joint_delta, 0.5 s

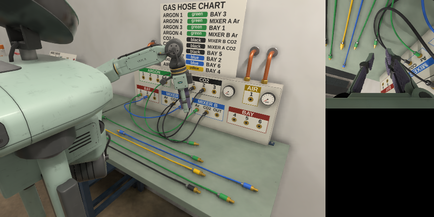R joints -54 110 63 104 -117 -97 0, 673 -66 179, 11 -18 -98, 86 51 0, 30. Torso joints 549. Base. Camera -8 -458 519, 73 55 -41, 60 -80 -1

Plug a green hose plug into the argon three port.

R553449555536547547558500 T501
